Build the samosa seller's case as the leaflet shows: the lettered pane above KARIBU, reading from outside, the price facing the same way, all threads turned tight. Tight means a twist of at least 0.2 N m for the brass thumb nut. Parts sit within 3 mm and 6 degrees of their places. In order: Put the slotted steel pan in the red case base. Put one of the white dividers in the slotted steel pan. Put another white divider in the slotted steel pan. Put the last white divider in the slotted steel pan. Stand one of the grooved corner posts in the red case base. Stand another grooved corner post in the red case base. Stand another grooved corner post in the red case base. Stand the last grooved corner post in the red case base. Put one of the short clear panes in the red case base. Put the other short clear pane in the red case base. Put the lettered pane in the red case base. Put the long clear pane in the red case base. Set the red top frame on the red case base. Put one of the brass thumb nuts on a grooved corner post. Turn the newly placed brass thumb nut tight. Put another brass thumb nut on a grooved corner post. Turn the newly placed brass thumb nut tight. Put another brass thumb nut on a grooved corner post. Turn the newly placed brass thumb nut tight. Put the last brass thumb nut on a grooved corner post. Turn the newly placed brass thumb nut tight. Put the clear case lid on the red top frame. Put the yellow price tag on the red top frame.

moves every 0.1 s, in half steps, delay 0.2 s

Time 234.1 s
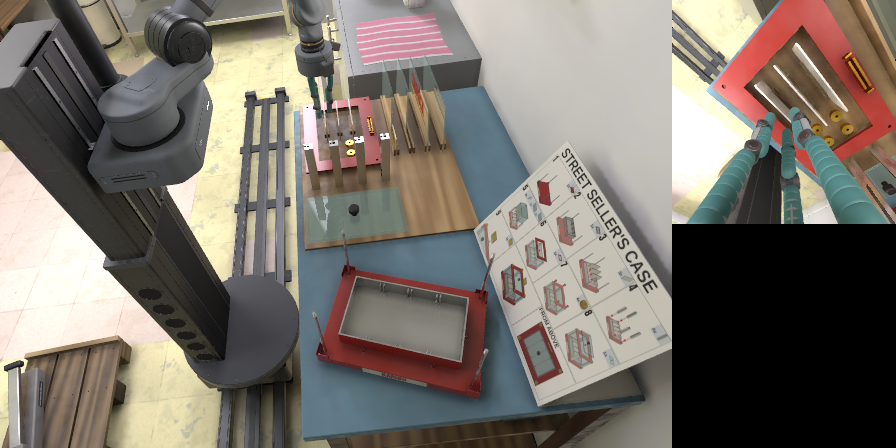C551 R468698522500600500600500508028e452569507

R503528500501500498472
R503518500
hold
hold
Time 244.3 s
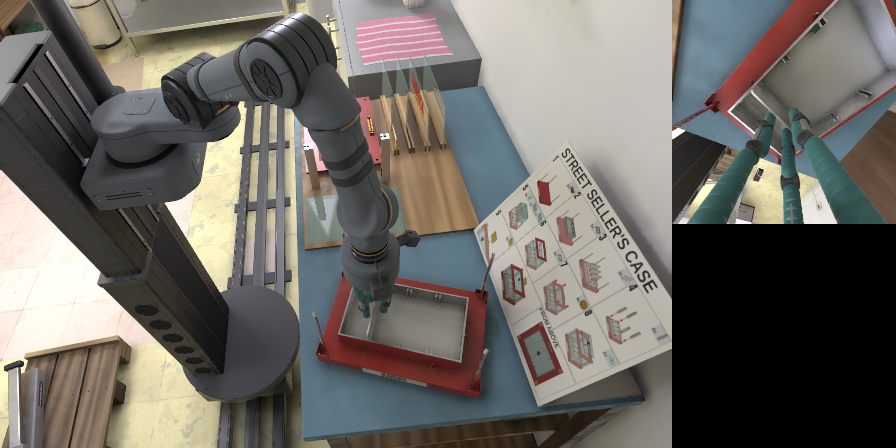C551 R498693355500600499596500473026e477567374

R503470584500494500500
R503476605502494501500
R501478616502494501500
R503476618500492500500
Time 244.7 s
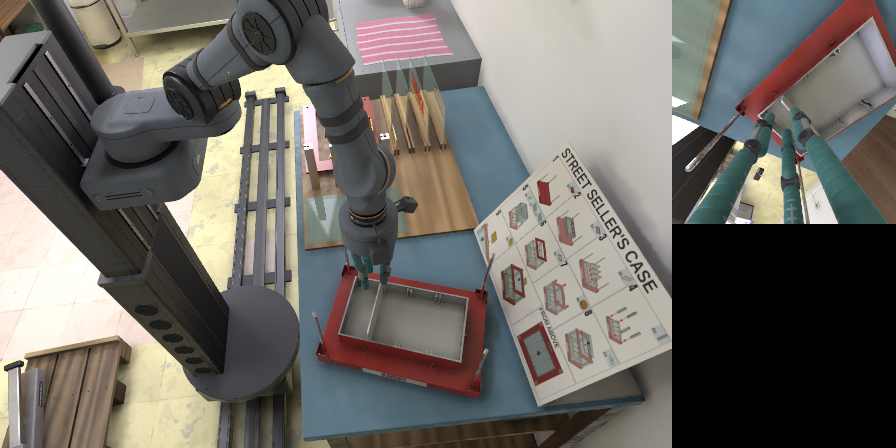C551 R499686369501600499597499476029e476561383

R502476619502492501500
R500476621502492501500
R499476619502494501500
R496474620502494501500
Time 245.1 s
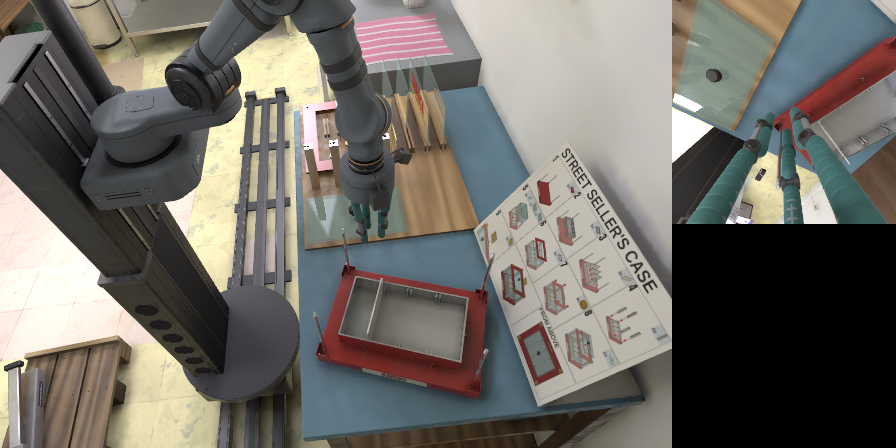C551 R499680398500600499598499482029e476553407

R493476620502492501500
R492476619500492500500
R492476619500492500500
R487476617502492501500
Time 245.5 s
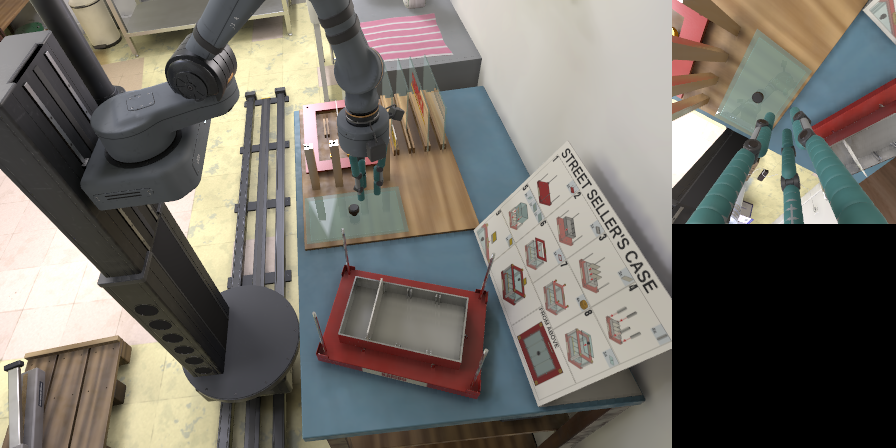C551 R498676421500600499599500486029e473550422

R486476619502492501500
R484476618502494501500
R482476618502494501500
R480476617501492498500
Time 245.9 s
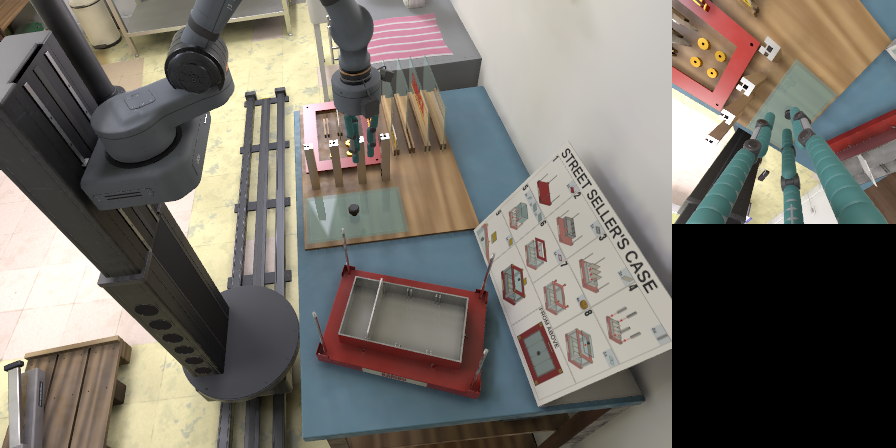C551 R496670446500600499600500492029e466546441

R480476617501492498500
R476476616502492501500
R476476616502492501500
R473476616502492501500
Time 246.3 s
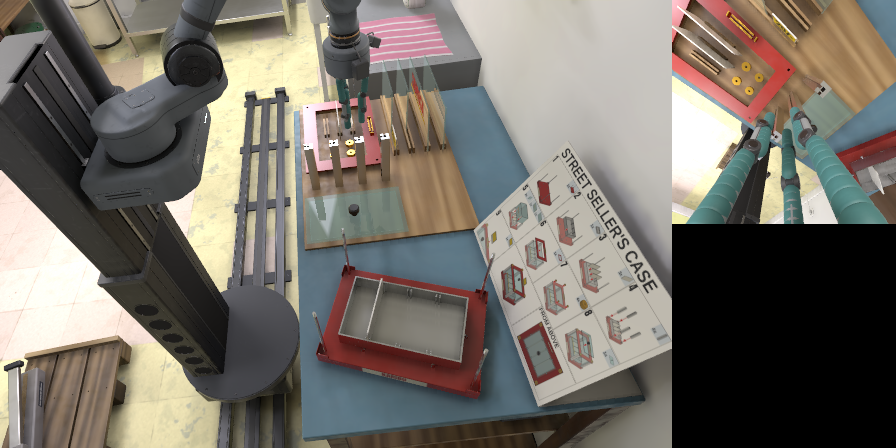C551 R491665472500600499600500497029e458545457

R470478616500492500500
R469482615501494498500
R469498615503494500500
R471522609502492501500
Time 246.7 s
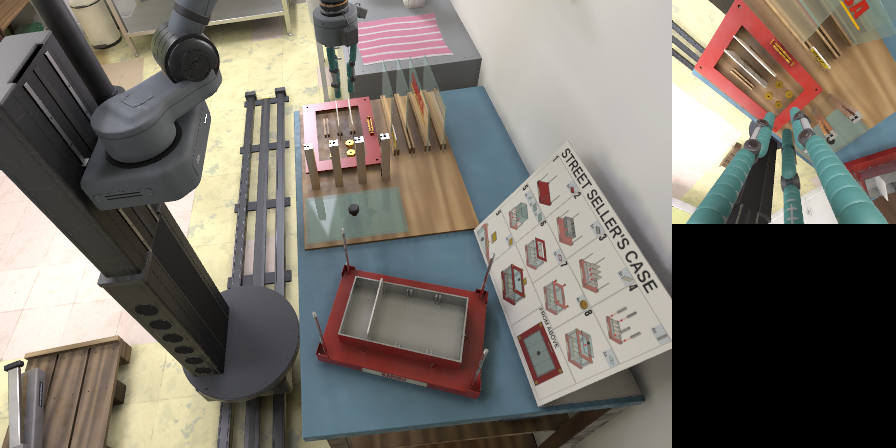C551 R485660497500600499600500503029e451546471

R477556593
R482586571501496498500
R489606541
R496610517503498500500
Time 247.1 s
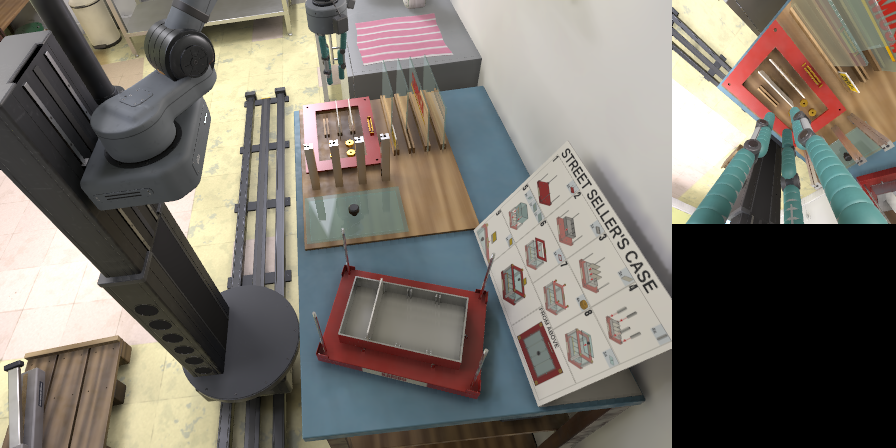C551 R479670520500600499600500508029e449557489

R502590504
R504564498
R503534497
hold
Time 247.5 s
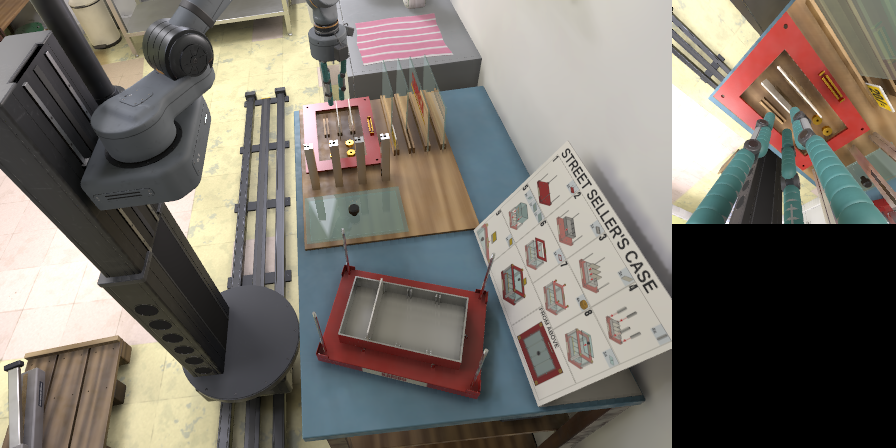C551 R478688523499600499600501509029e452568496

hold
hold
hold
R500522500
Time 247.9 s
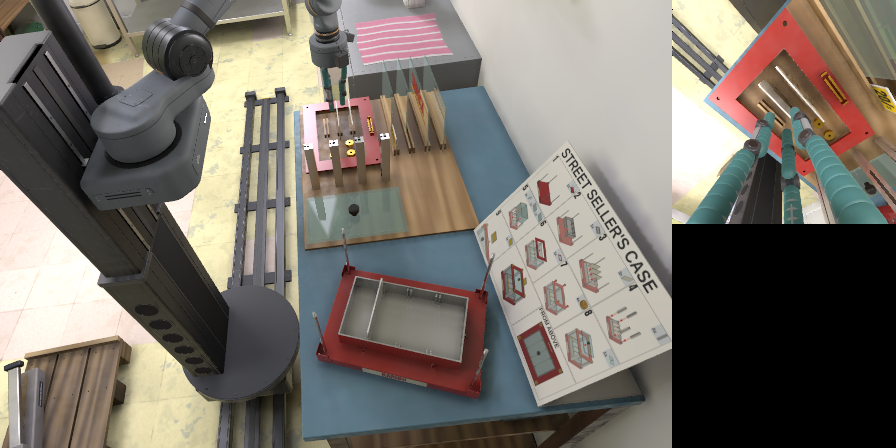C551 R478691523500600500600500508029e454570496

R498542499
R498546499
R502538501501500498500
R502534501
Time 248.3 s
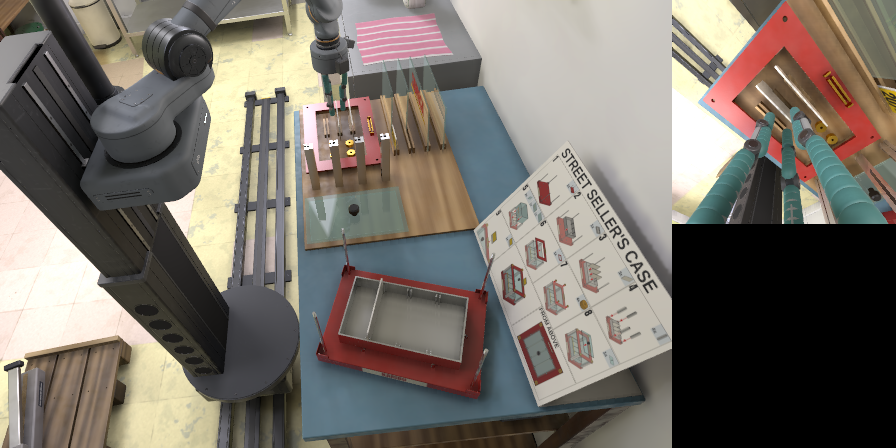C551 R478697523499600500600501509029e455575498

R502530501501500498471
R502520501
hold
hold
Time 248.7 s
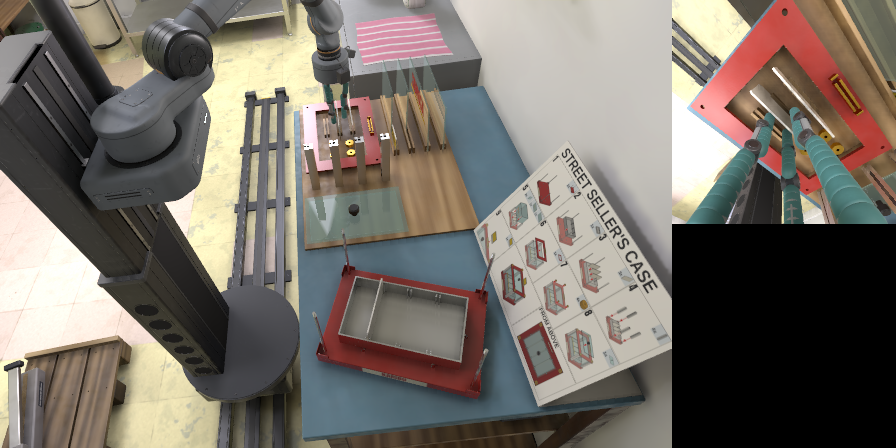C551 R478704523500600500600500509023e456580499

hold
hold
hold
hold
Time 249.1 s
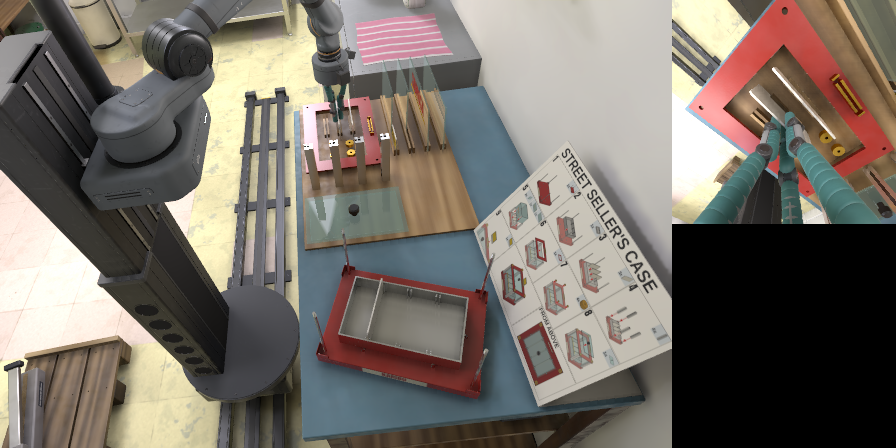C551 R478704523500600501600500509008e456580499

R500496500
R500476500
R500450500
R500424497
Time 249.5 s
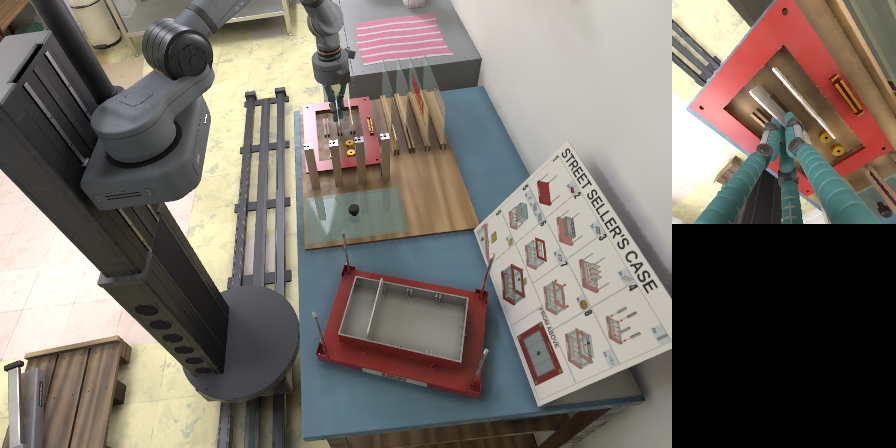C551 R478703523500600501600500509007e456580499

R500406497
R500392500
R500384497
R504382485497502503500
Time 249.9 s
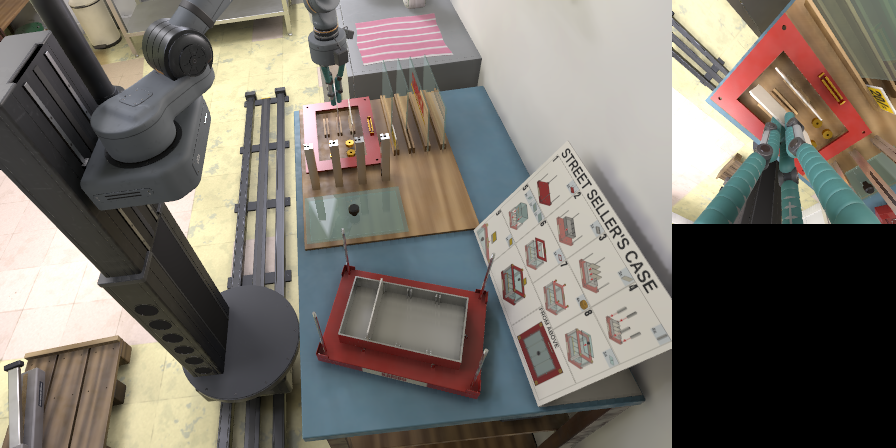C551 R479682523501600501600499509007e451564494

R510384469
R521402444499504502500
R528428417499506502500
R535460396499506502500
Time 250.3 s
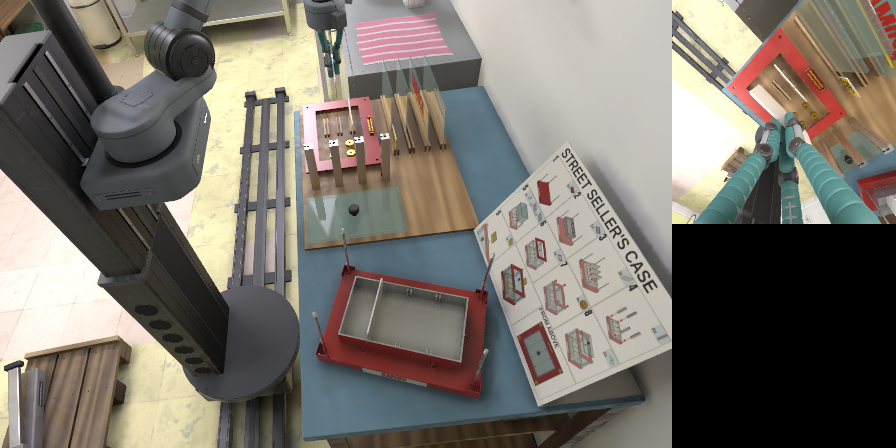C551 R481658516501600501600499507007e446550482

R541488386499506502500
R543508384499508502500
R540516385499508502500
R537520385497508500500
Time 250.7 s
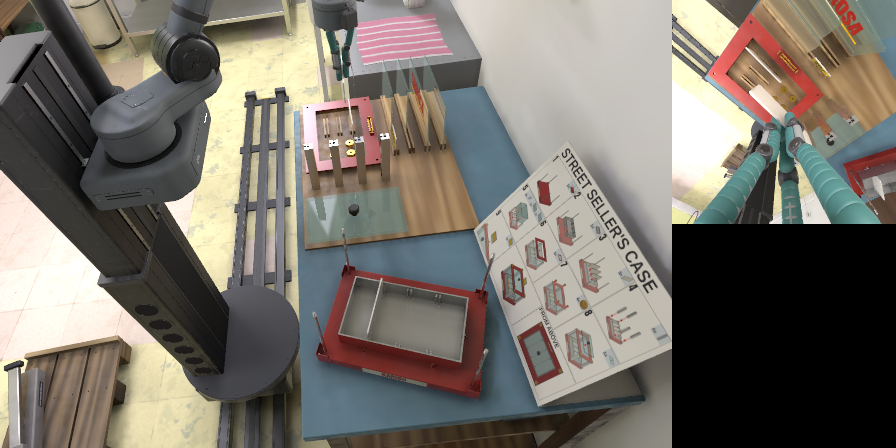C551 R488653496500600501600500503007e448544471

R537518385498506499500
R534518385498506499500
R533518384500508500500
R531520382499508502500
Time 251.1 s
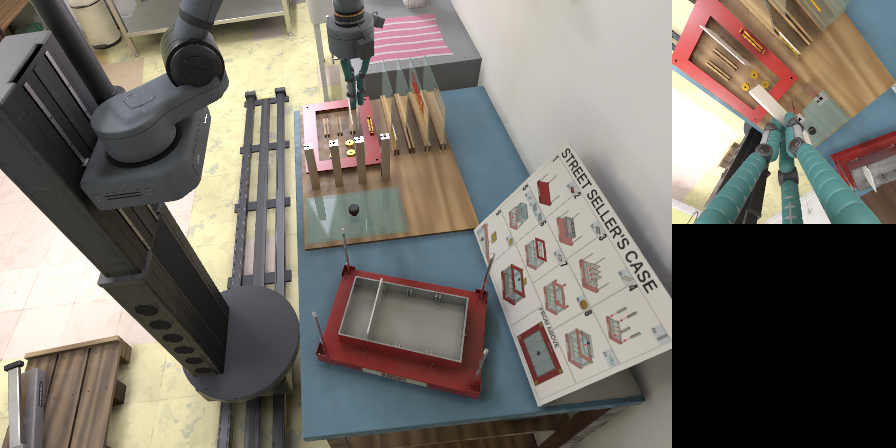C551 R496658471500600501600500498007e455543458

R530520381497508500500
R527520381498508499500
R524518382500506500500
R523518383500506500500
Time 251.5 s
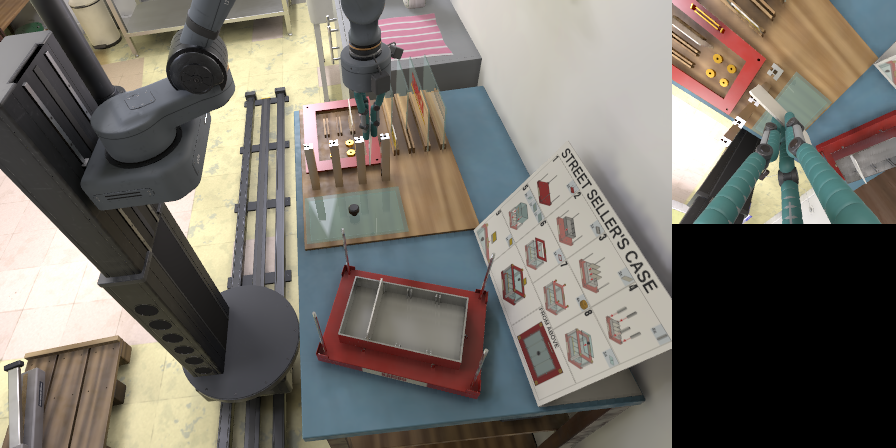C551 R502662446500600500600500492007e463544443

R523518383498508499500
R520520381498508499500
R518520379498508499500
R515520379498508499500
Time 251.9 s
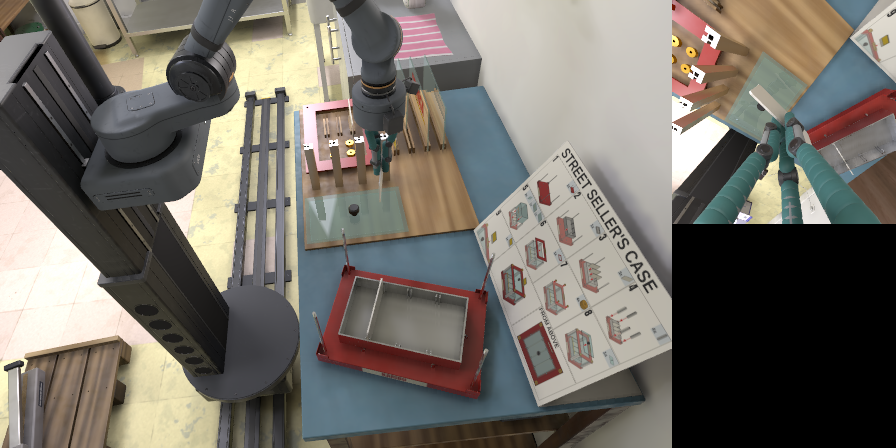C551 R507667417500600500599500486007e471547422

R514518381498506499500
R513518380500506500500
R510518380500508500500
R510520380498508499500
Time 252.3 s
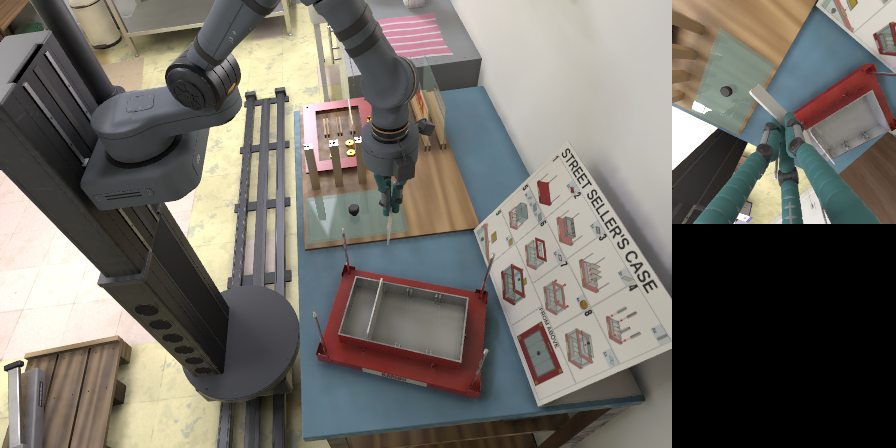C551 R510670394500600500598500482007e475550409

R508520381498508499500
R507520386498506499500
R505520395498506499500
R504532417
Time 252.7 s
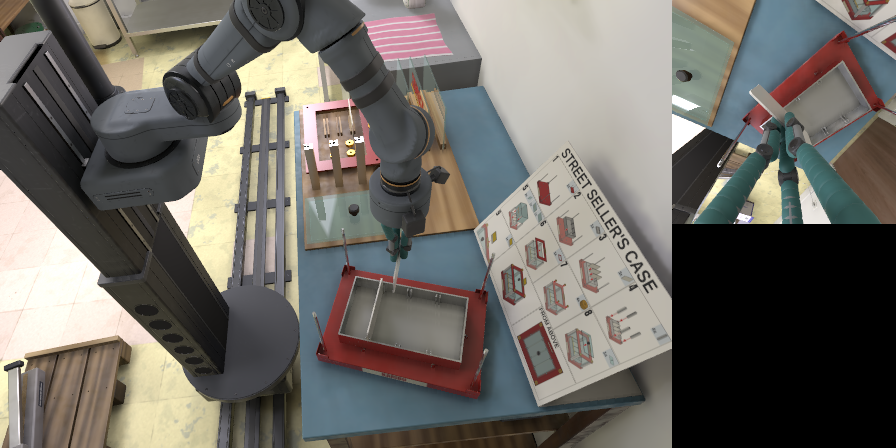C551 R512675368499600500597501476007e477557390

R503544440498504499500
R503550466
R502546486
R503528497
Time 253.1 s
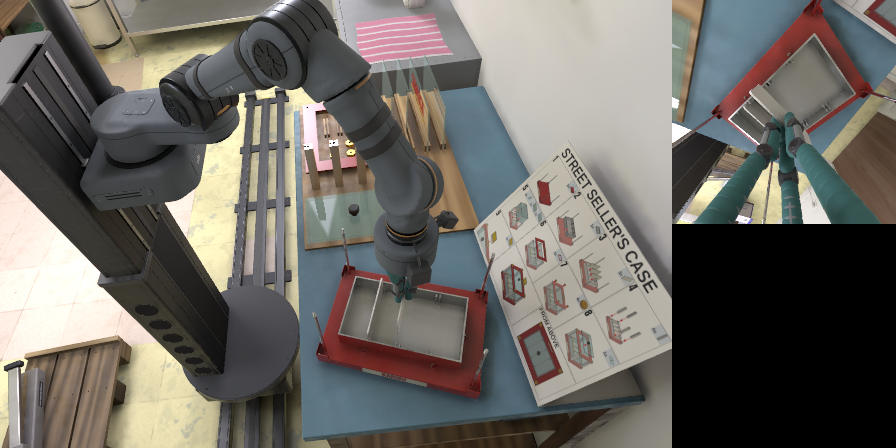C551 R513682351499600500596501473007e479566376

hold
hold
hold
hold
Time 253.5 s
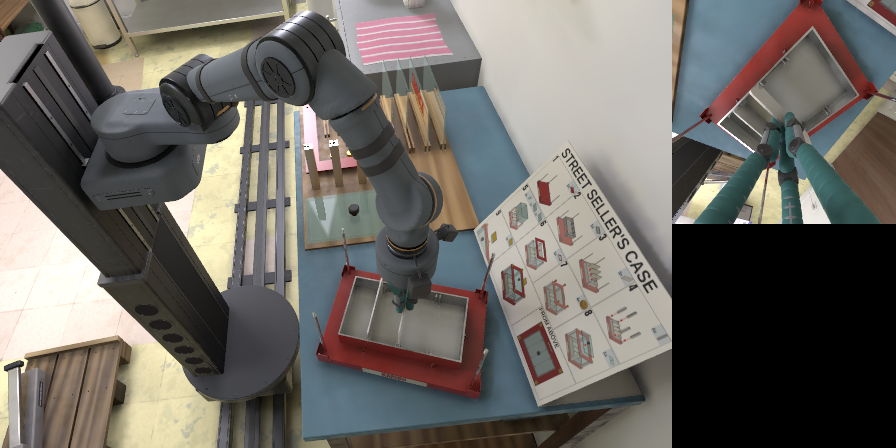C551 R513687351500600500596500473007e481570374

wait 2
R500506500
R498512499
R497512500499500502500
R497510500
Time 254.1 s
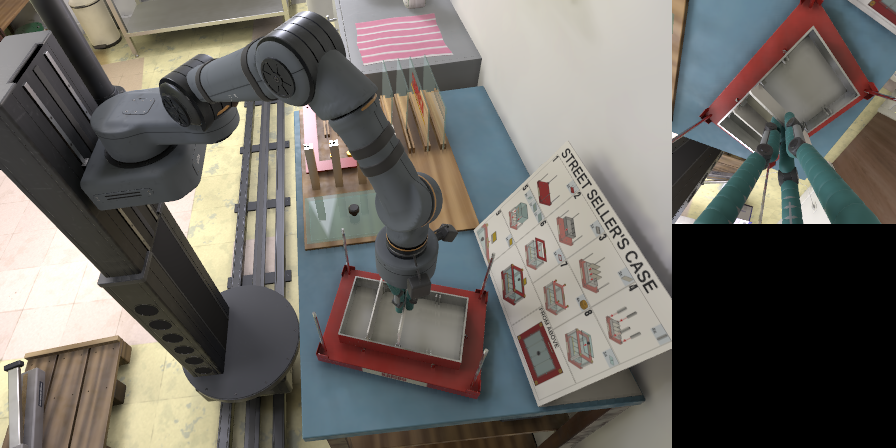C551 R513689351500600500596500473007e481571374

R499510502
R499508502
R499508502
hold
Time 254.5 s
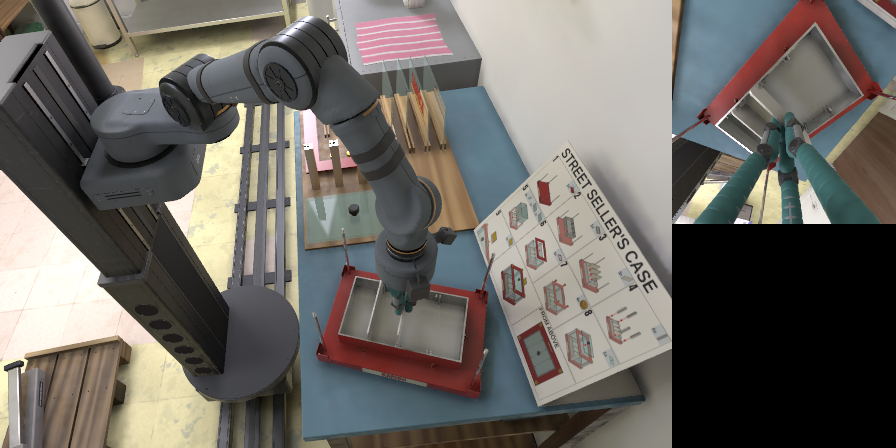C551 R513690351500600499596500473007e481572374

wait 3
R500502500
R502496501
R503492500
hold
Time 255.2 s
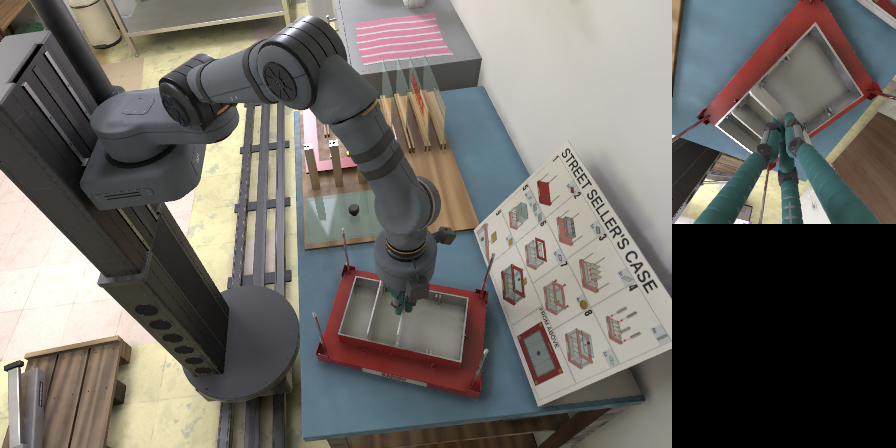C551 R512690351500600499596500473007e481572374

R500500500
R497508500
R497512500
R499510502
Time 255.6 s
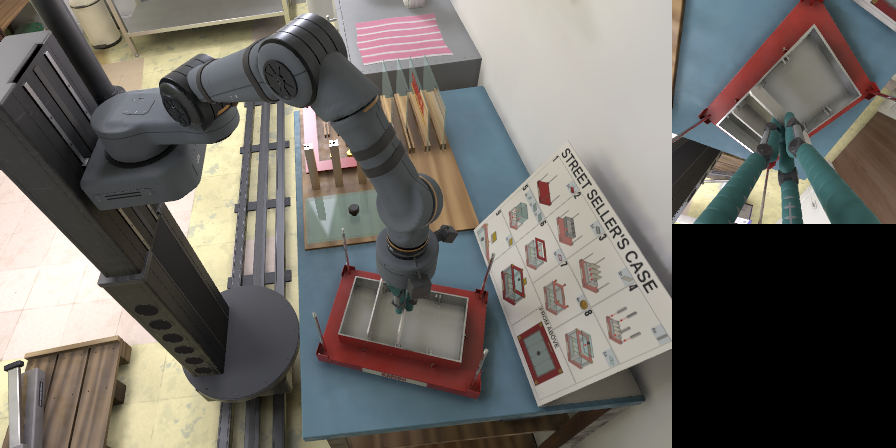C551 R513689351499600499596500473007e481571374

R499508502
hold
hold
hold
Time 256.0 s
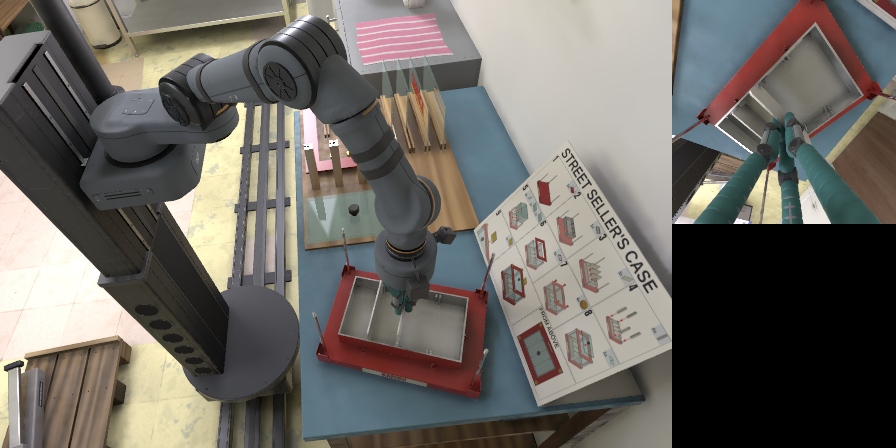C551 R513690351500600499596500473007e481572374

hold
R500502500
R503496500
R503492500
hold
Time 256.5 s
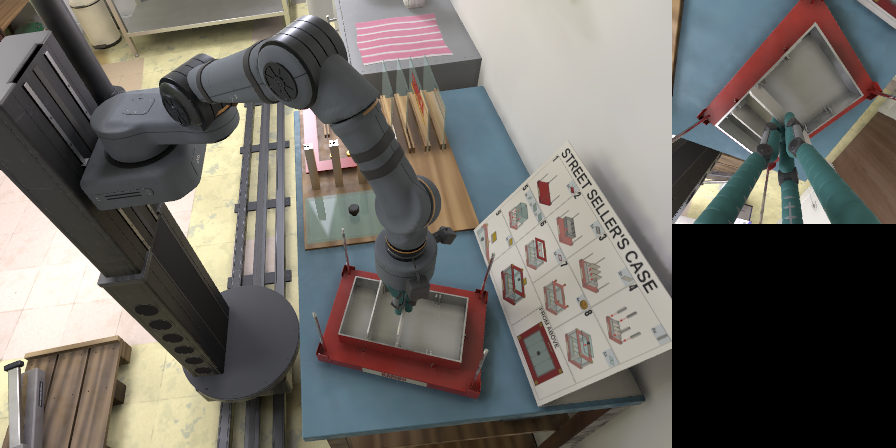C551 R513690351499600499596500473007e481572374

R500500500
R499508502
R499512502
R497510500
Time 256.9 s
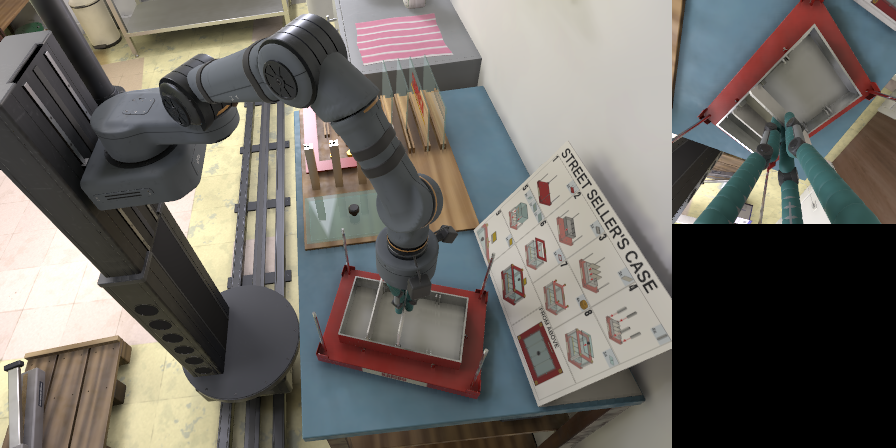C551 R513689351499600499596500473007e481571374

hold
hold
R499500502
hold
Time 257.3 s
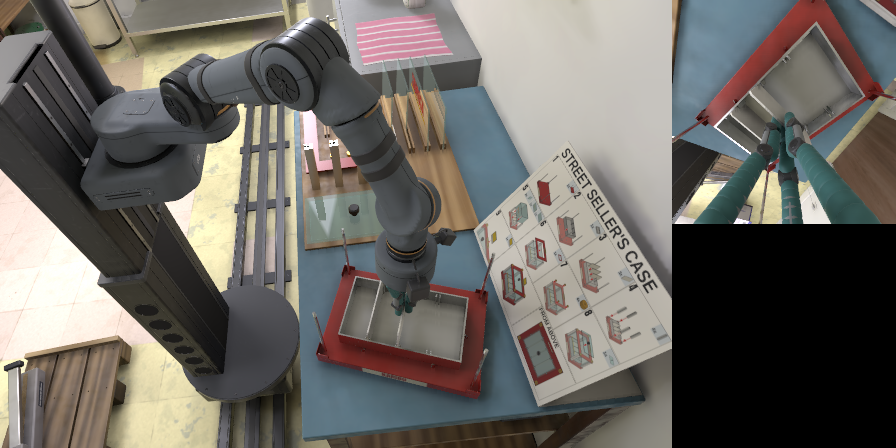C551 R513691351500600499596500473007e482572374

hold
R500518500501500498500
R500536500
R500536497
R501524498
R500512500
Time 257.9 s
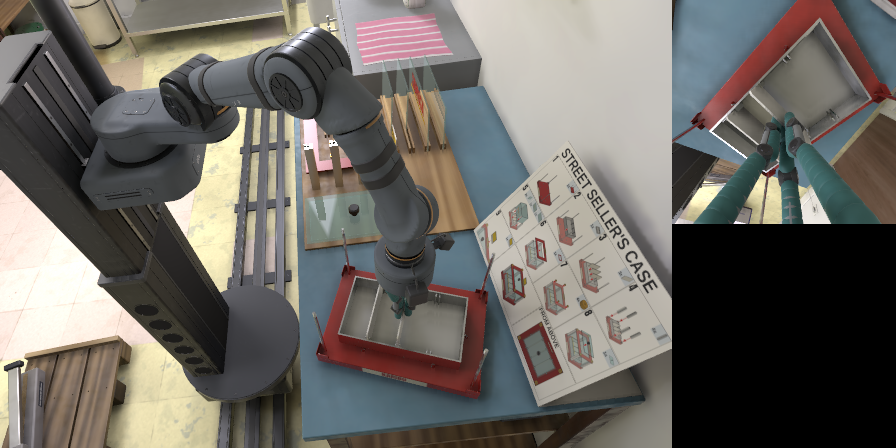C551 R512696351500600500596500473007e483576372

hold
hold
hold
R500502500500500500519
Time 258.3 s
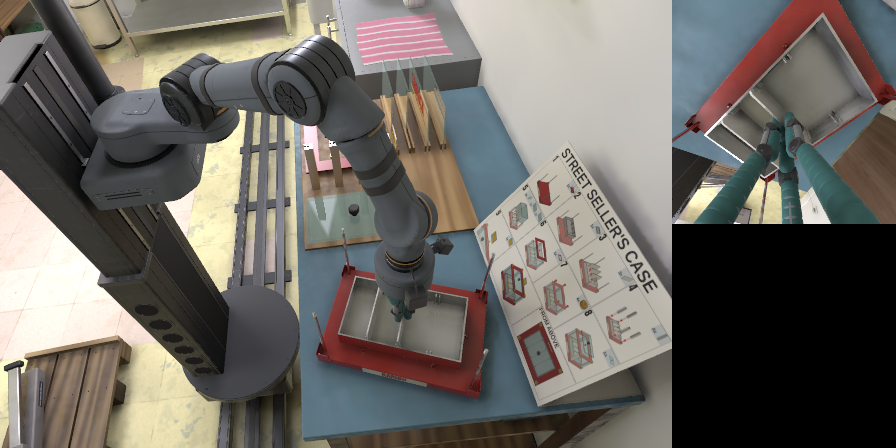C551 R512698351500600499596499473007e483577372

hold
hold
R501500498
hold
hold
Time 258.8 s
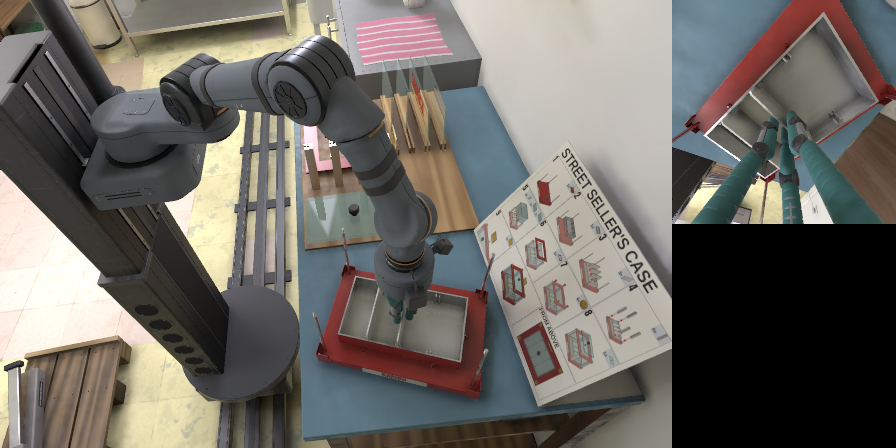C551 R512698351500600499596500473018e483577372

hold
hold
R499474504
R500450513500500500503
R500448534500498500503
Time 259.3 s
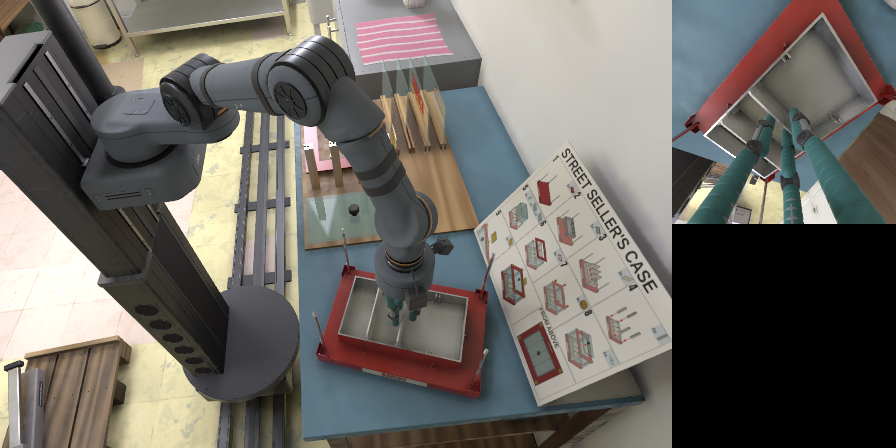C551 R513698351500600499596499473026e483577372

R499462560502496501500
R502472588502494501500
R501476608500494500500
R499476619500494500500
